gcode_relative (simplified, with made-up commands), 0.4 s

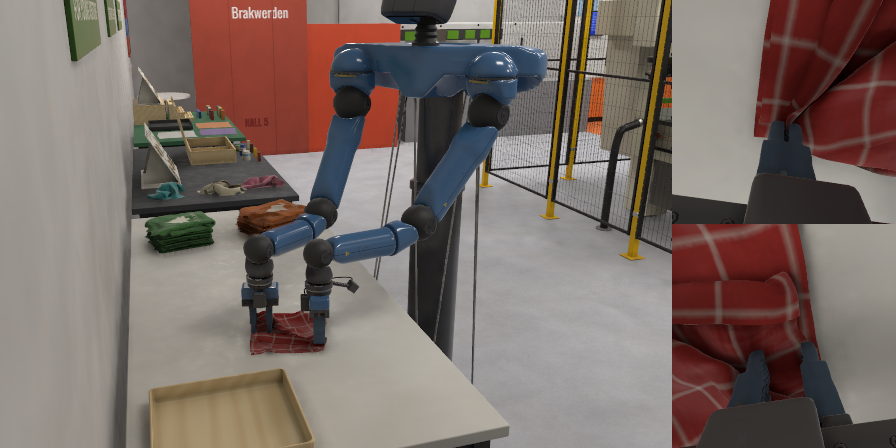R 602 -200 15, 0 0 -100, 55 -83 0, 29. L 590 -26 26, 6 4 -100, -83 -55 -7, 2. Base. Camera 1805 734 800, -82 -48 -31, -50 86 0

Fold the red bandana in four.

T1 G91 G1 X0.3 Y-0.5 Z2.0 A0.0 B0.0 C0.0 S29.6
T2 G91 G1 X0.0 Y0.0 Z0.0 A0.0 B0.0 C0.0 S1.1
